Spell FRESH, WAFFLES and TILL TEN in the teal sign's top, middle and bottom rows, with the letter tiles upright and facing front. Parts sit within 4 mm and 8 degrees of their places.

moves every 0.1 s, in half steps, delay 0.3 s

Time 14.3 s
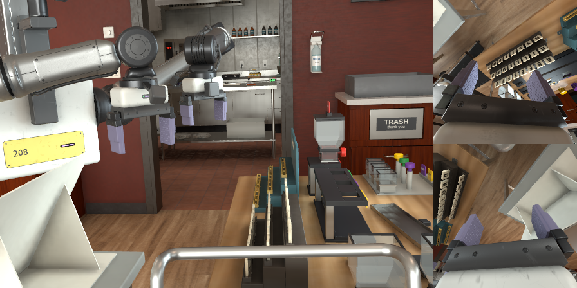C511 R458541450500600500419500441094e379511437 L487542529500600500581500559094e499489610

B500500472
B500500482
hold
hold
hold
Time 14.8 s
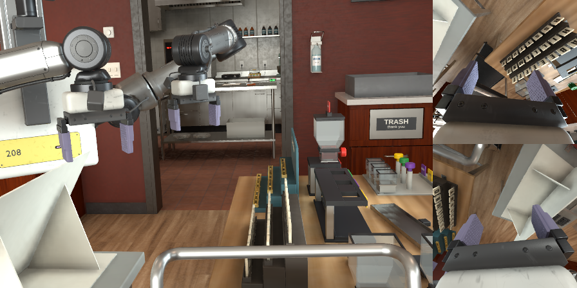C511 R444541439500600500412500452094e364511436 L483542514500600500588500548094e505489593

L504502500500500500460 B500500499
L508506498500502500460
L522518495500508500460
L539532490500512500500
L557546485500518500460
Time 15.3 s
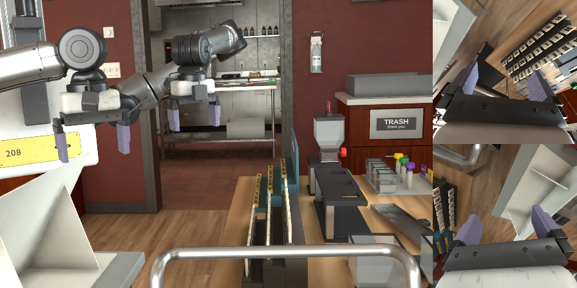C511 R444541439500600500412500452094e364511437 L484542514500600500588500548094e505489593

L573558482500524500460
L583568481500528500460
L589572479500530500460
L591574480500530498500
L593574480498530498500
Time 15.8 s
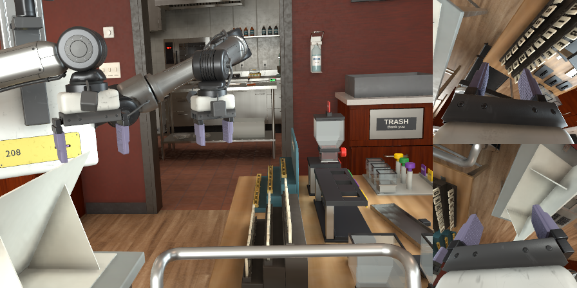C511 R444541439500600500412500452094e364511437 L497553511500600500594500534053e508495591

L591574480498530500500
L591574480498528500500
L585570479498526498500
L577566481500526498500
L559554484500520500500
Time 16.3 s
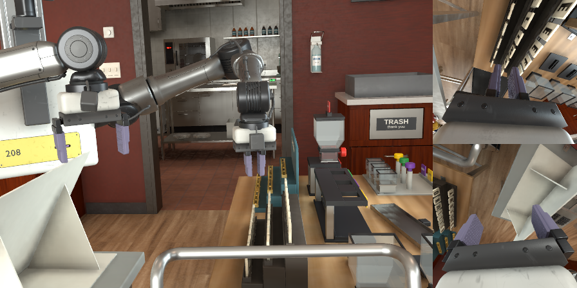C511 R444541439500600500412500452094e364511437 L520572506499600500600501508017e512503585

L543544489498514500500
L522526493498508498500
L510514497
hold
L502502500
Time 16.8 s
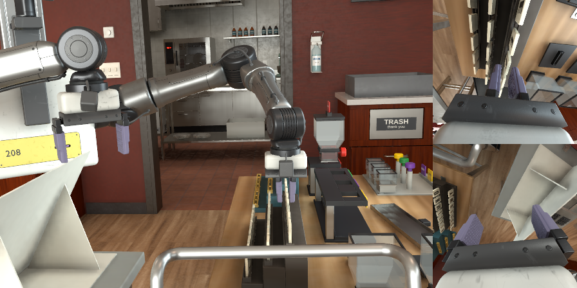C511 R444541439500600500412500452094e364511437 L537587502500600500599500489017e515509574

L500500500
hold
hold
L500516498
L500530498
L500532500e501504484
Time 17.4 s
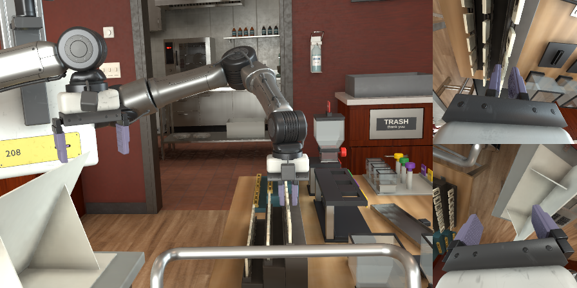C511 R444541439500600500412500452094e364511437 L537588502500600500599500489017e515509574

L500520500e499496486
L500508500e498494492
L500502500e500500498
hold
L500502502500500502482
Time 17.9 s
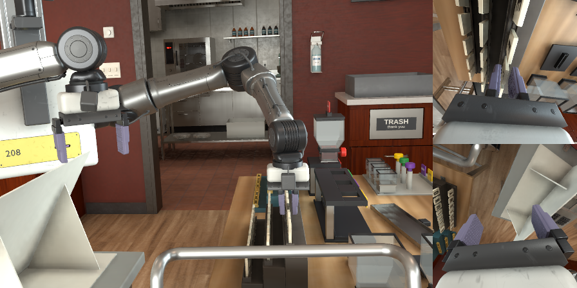C511 R444541439500600500412500452094e364511437 L537594501500600500599500489017e515510571

hold
hold
hold
hold
hold
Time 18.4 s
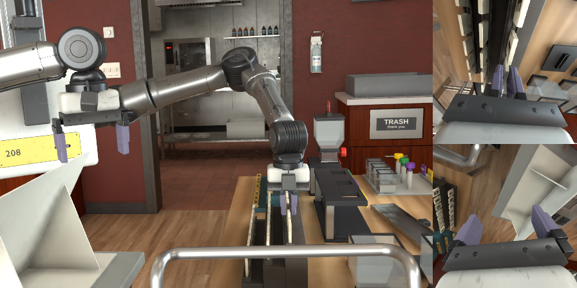C511 R444541439500600500412500452094e364511437 L537594502499600500599501489007e515510571

L500498500
L500488500
L500476500
L496464500
L490456503
L479458515
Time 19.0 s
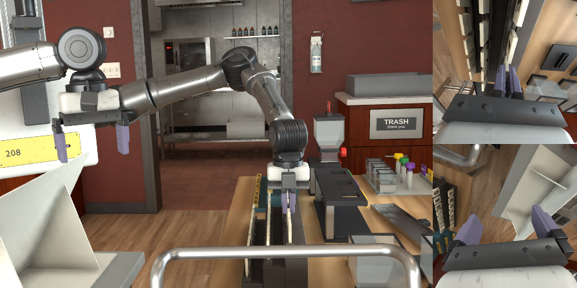C511 R444541439500600500412500452094e364511437 L537591502499600500599500489005e515509572

L476468531
L483484555500500498500
L495494580
L506500601500500498500
L511500609
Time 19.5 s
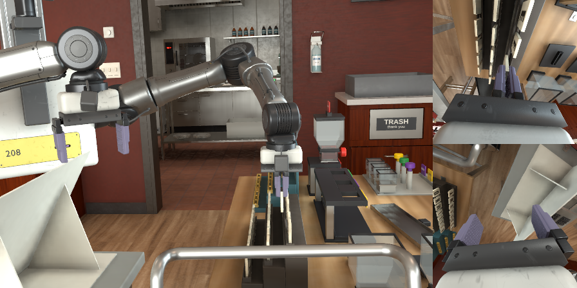C511 R444541439500600500412500452094e364511437 L533583506500600500599500489005e514506578

L512502601502500498500
L509504583502502498500
L509504575500502496500e468672570
L513502587e452672559
L515502611502498496500e440634560
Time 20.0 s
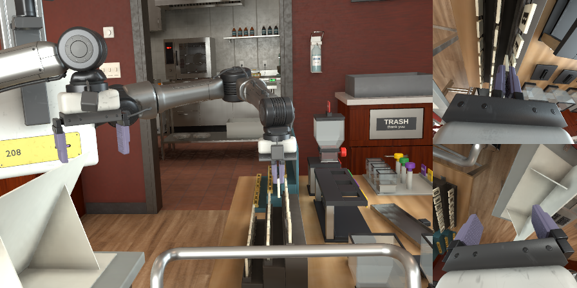C511 R444541439500600500412500452094e364511437 L535582531502600500599498489005e511523607

L516502623e438580566
L518502625502498496500e439536572
L518500623e441508575
L519498621502500496500e442504569
L519498621e440512558
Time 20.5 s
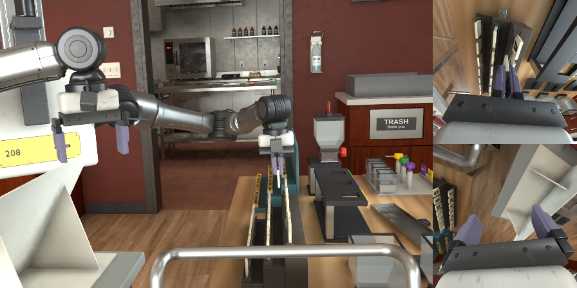C511 R444541439500600500412500452094e364511437 L538583559505600499599495489005e496561627

L519498621500500496500e441522546
L517500621500500496500e443522541
L517500621e448516537
L517500619500500496500e454508533
L519498619
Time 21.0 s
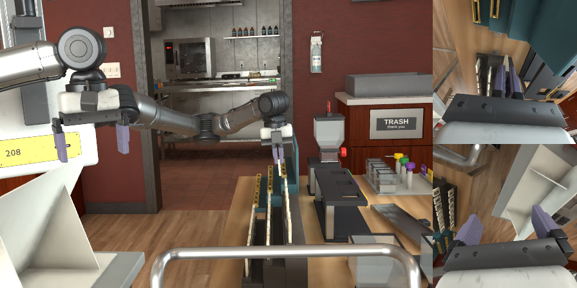C511 R444541439500600500412500452094e364511437 L542583590507600499599492489005e481565641

L519500619502500496500
L517500619502500496500
L517500619500500496500e473504514
L517498619500500496500
L517500619
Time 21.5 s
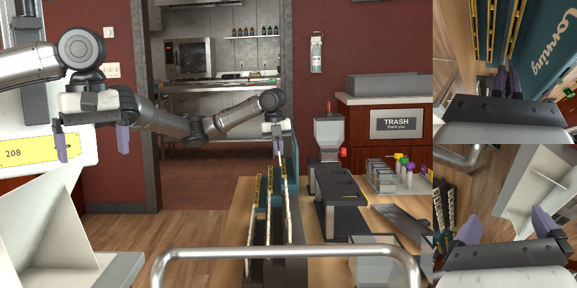C511 R444541439500600500412500452094e364511437 L546583621510599499599490489005e470566648

L517500619502500496500
L519504613500500496500
L518508603500500496500
L517514581e510492497
L516520559e515504489
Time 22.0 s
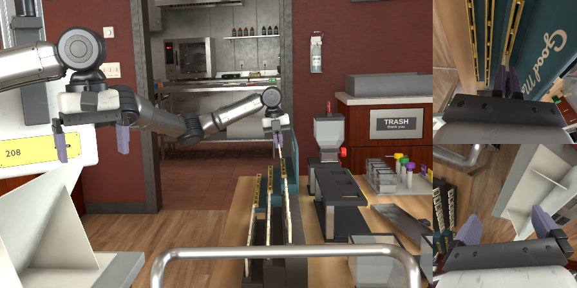C511 R444541439500600500412500452094e364511437 L550584651512599498599488489005e467564651

L514518531502500498500e513508489
L509512511e508506493
L506506502
L504506500
hold
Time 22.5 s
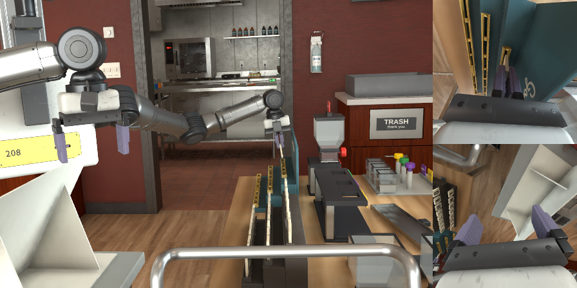C511 R444541439500600500412500452094e364511437 L553588664514599499598486489005e469564650

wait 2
L500500500
L500504502498500500500
L500508504
L500512502
L500512500
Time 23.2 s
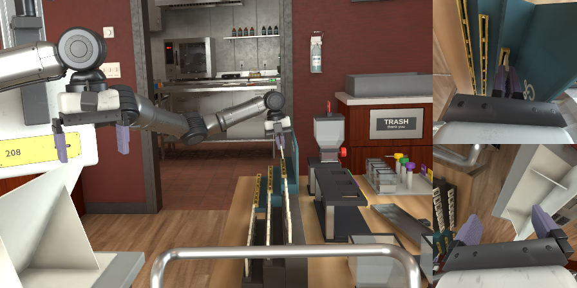C511 R444541439500600500412500452094e364511437 L554589664514599499598486489005e470564649

L500512500
L500512500
L500512500
L500510500
L500506500
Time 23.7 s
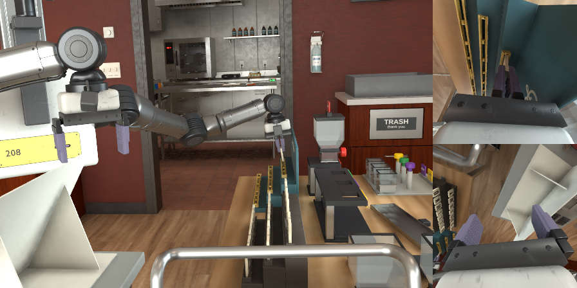C511 R444541439500600500412500452094e364511437 L554592665514599498598486489005e469566649

hold
hold
L500500500500500500510
L500500500500500500508
hold
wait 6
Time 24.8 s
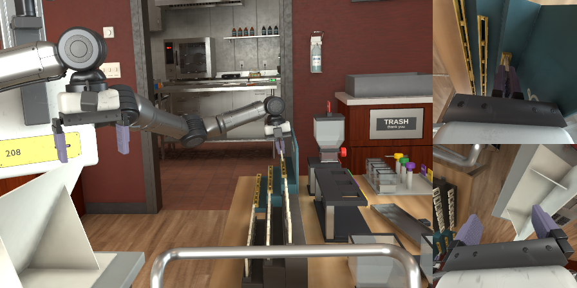C511 R444541439500600500412500452094e364511437 L554594665514599498598486489005e469566649

hold
L502500500500500498500
L506498500499500490500
L510492499499500484505
L508484498499500486500
L502474498
L496466498
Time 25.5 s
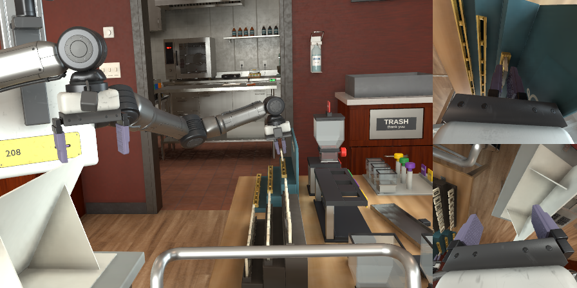C511 R444541439500600500412500452094e364511437 L554593665517599498598483489013e469567649

L490466493
L480482475500500502500
L471500454500500504500
L466514428500500506500
L466520408500500506500
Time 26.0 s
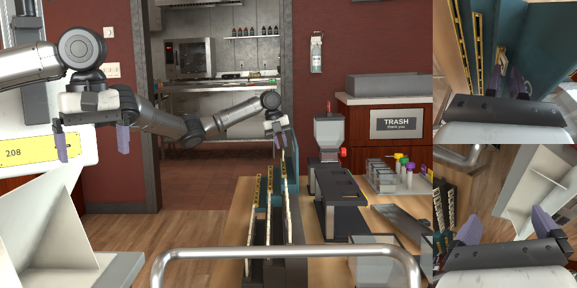C511 R444541439500600500412500452094e364511437 L554587664523597497597477489018e467567650

L464522396500500508500
L463522390500500508500
L463522388502500508500
L463522388502500508500
L463522388500500508500e500502500
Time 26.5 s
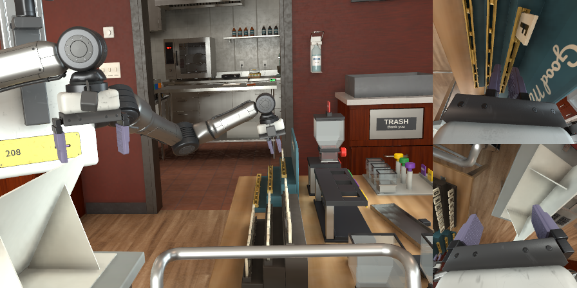C511 R444541439500600500412500452094e364511437 L546589645518598498598481489018e461574649

L463522388500500508500e506496500
L463522390500502508500e514498495
L463520388500502508500e522490493
L461522385500500508500e529488490
L463522388500500508500e537496480
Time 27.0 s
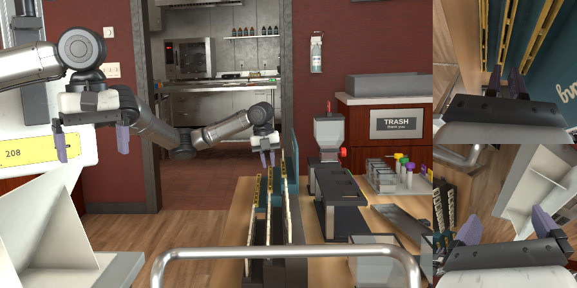C511 R444541439500600500412500452094e364511437 L535596613512599499599488489018e461578647

L463522388500500508500e547486481
L463522388500500508500e555474479
L465524392500500508500e558478472
L468524400500500508500
L477524418500500506500
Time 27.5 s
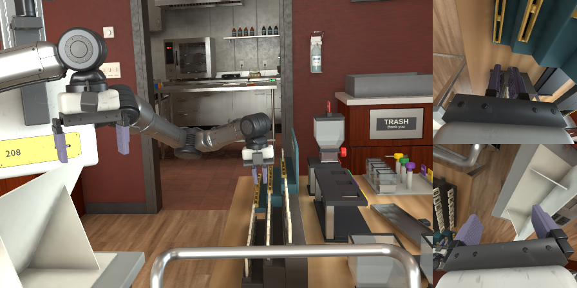C511 R444541439500600500412500452094e364511437 L527601587506600500599494489018e469576644

L486520441500500504500
L496514468
L501508486
L502506496
L502502498
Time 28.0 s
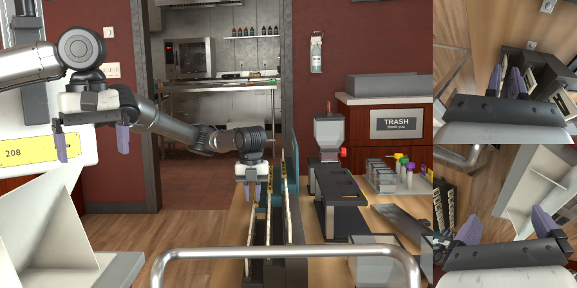C511 R444541439500600500412500452094e364511437 L519607564500600500599500489018e482573635

L502500498
hold
hold
L500504500
L500516500
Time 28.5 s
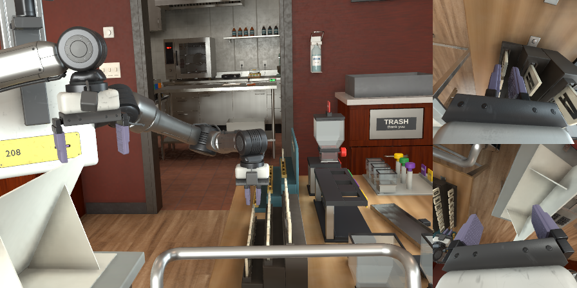C511 R444541439500600500412500452094e364511437 L520608563500600500599500489018e483573635

L500528500
L498528500
L500520502
L500510500
hold
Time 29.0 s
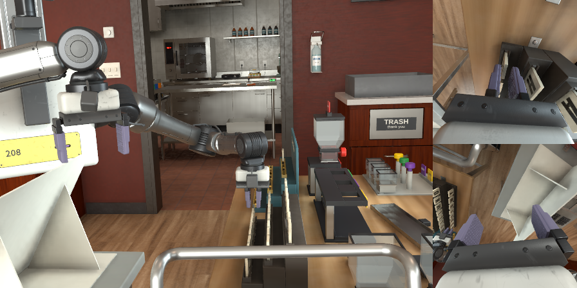C511 R444541439500600500412500452094e364511437 L520611563500600500599500489018e483573635

hold
L500500500500500500482
hold
hold
hold
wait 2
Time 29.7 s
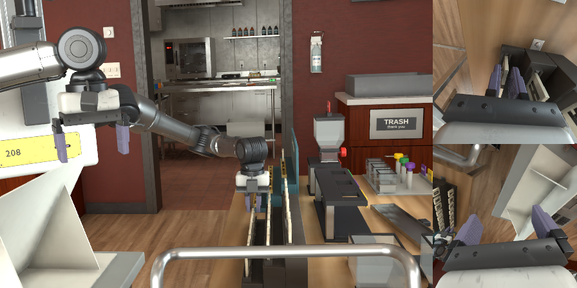C511 R444541439500600500412500452094e364511437 L520614563500600500599500489018e482574635

hold
hold
L500498500
L500488500
L498476500
L496464502
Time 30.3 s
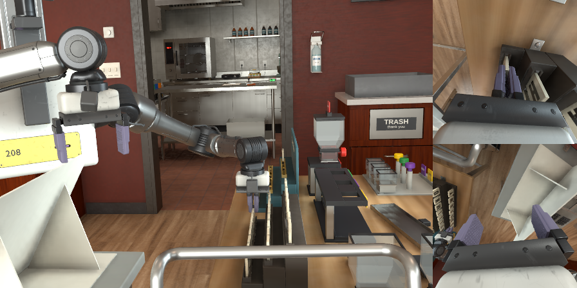C511 R444541439500600500412500452094e364511437 L520613563500600500599500489005e482574635

L492456504
L485458513
L480464525e487484523
L491474546500500500500e474478536
L510480565500500498500e461486540
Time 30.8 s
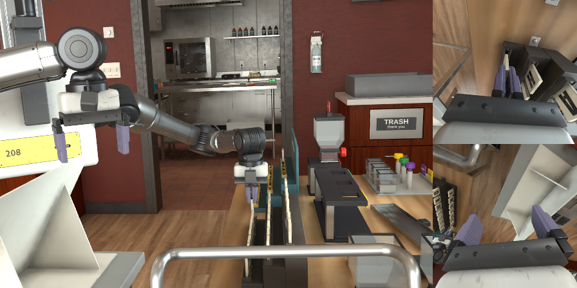C511 R444541439500600500412500452094e364511437 L518604564500600500599500489005e482573636

L529482586500500496500e450500539
L538480599500500494500
L544478605
L546478607500500494500e456506523
L547478609500500494500e461506520
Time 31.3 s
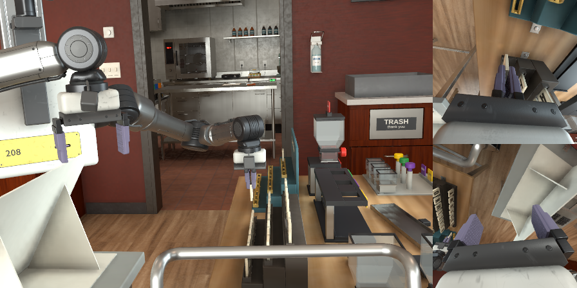C511 R444541439500600500412500452094e364511436 L521598581503600499599497489005e472570645

L545478609500500494500
L545478609500500494500
L545478609
L547476609500500494500
L547476609500500494500
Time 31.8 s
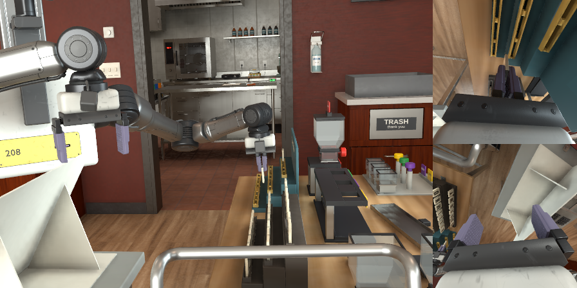C511 R444541439500600500412500452094e364511436 L533593609507600499599493489005e462570651

L548478607500498494500
L546480605500498494500e512486501
L544484599500500494500e516488497
L541494587e521496491
L534504566502500496500e523506485
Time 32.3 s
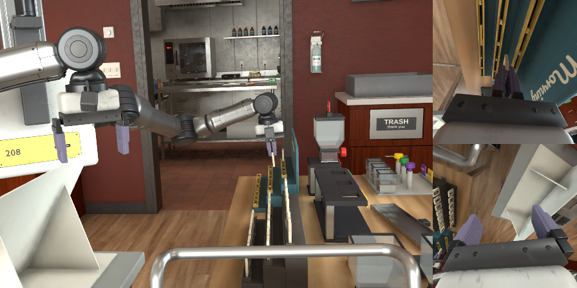C511 R444541439500600500412500452094e364511437 L544587637511599498599489490005e462565653

L527514542e519510485
L517516521
L510512507
L506506500
L504504500
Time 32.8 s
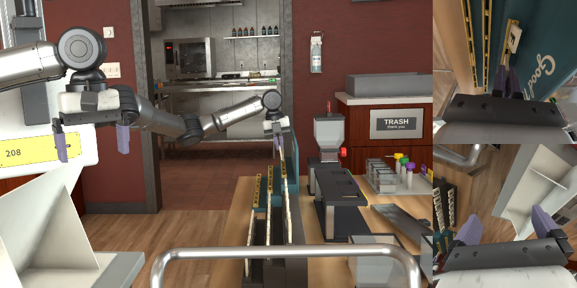C511 R444541439500600500412500452094e364511437 L552588653514599498598486489005e467566650

hold
hold
hold
L500502498
L500506498
L498510498
